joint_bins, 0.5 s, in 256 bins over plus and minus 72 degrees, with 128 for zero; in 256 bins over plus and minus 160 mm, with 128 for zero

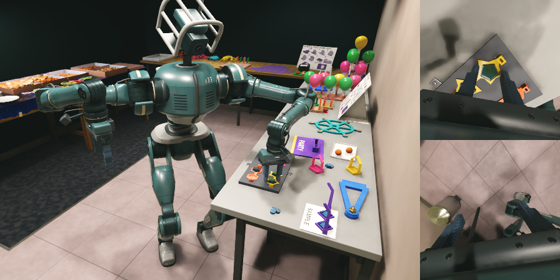R joints 110 83 -92 116 -80 105 110, 356 -386 920, 0 0 -100, -97 -25 0, 100. L joints 79 52 -91 110 80 -83 48, 424 214 739, 0 0 -100, -19 -98 0, 40. Torso joints 251. Base. Camera 1225 -365 1349, -84 33 -42, 36 93 1

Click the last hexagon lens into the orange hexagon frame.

128 128 128 128 128 128 128 231 138 148 137 133 140 119 83 93 128 128 128 128
